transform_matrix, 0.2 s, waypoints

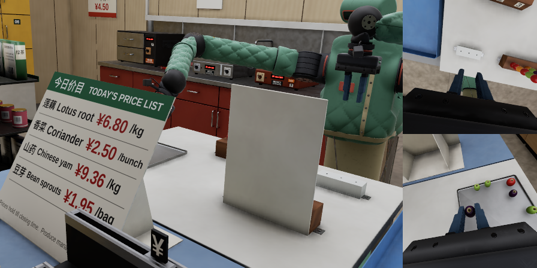R 924 -559 121, 70 -11 -70, -16 -99 0, 23. L 744 58 290, 0 0 -100, -16 -99 0, 28. Base. Camera 1923 207 476, -84 -46 -28, -49 87 5
right matrix: 0.691 -0.162 0.705 0.924 -0.115 -0.987 -0.115 -0.559 0.714 -0.002 -0.700 0.121; gripper: 0.023
left matrix: 0.986 -0.164 0.001 0.744 -0.164 -0.986 -0.001 0.058 0.001 0.001 -1.000 0.290; gripper: 0.028
base: 0.000 0.000 0.000

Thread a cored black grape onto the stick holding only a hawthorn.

right matrix: 0.694 -0.169 0.700 0.886 -0.119 -0.986 -0.119 -0.533 0.710 0.000 -0.704 0.146; gripper: 0.020
left matrix: 0.986 -0.165 0.001 0.744 -0.165 -0.986 0.004 0.059 0.000 -0.004 -1.000 0.290
base: 0.000 0.000 0.001
